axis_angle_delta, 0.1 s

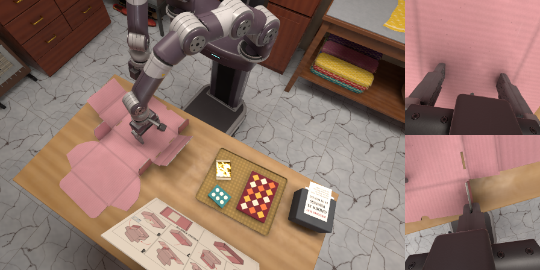R 414 -114 867, 23 1 -97, -2 -100 -1, 2. L 540 25 815, 0 0 -100, -100 3 0, 87. Base. Camera 725 433 1656, -34 -24 -91, -61 79 1

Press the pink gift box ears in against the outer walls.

right position: 2.0 -0.2 1.0; rotation: -0.24 0.97 0.00 1.9; gripper: 0.0
left position: -0.2 0.1 -1.3; rotation: 0.30 0.76 0.58 0.1; gripper: 8.7
base: 0.0 0.0 0.0
